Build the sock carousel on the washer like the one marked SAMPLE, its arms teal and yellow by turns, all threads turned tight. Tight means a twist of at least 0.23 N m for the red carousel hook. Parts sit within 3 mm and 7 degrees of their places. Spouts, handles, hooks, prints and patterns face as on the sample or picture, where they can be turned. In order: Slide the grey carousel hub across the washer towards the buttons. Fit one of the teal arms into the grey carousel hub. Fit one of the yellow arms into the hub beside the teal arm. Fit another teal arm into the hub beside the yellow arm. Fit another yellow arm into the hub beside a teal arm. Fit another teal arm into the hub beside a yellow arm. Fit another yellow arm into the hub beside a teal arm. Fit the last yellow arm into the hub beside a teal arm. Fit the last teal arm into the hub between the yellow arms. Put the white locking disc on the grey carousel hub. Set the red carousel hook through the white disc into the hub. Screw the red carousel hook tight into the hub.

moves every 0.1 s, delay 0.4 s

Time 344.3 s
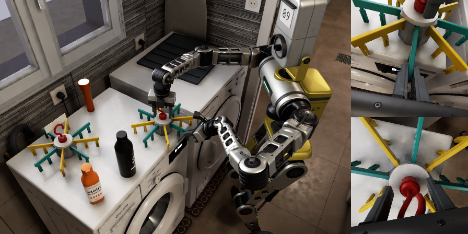C544 R489727490500600500600500492059e534682545 L514737474436565540553500585007e563683383

R500500500500445501500
R500500500500445500500
R500500500501445500500
R500500499500444500500
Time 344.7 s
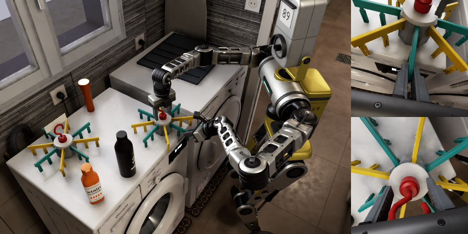C544 R489727490500600500574500567059e534682545 L514737474436565540553500585007e563683383

R500500499500444500500
R500500500500445501500
R500500500500445501500
R500500501500451500500
